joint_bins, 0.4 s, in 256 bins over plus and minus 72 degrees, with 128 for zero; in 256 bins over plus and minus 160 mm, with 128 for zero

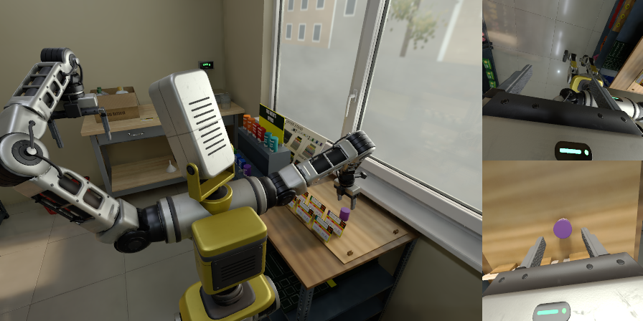R joints 19 117 -75 89 -68 37 60, 163 -693 113, 0 -23 -97, -100 -4 1, 70. L joints 8 146 26 86 -28 115 -159, 271 299 584, 0 0 -100, 0 -100 0, 110. Torso joints 467. Base. Camera -520 172 874, 80 -37 -48, -42 -91 0

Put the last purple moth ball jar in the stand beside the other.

142 117 124 101 151 156 86 161 128 128 128 128 128 128 128 255 128 128 128 128
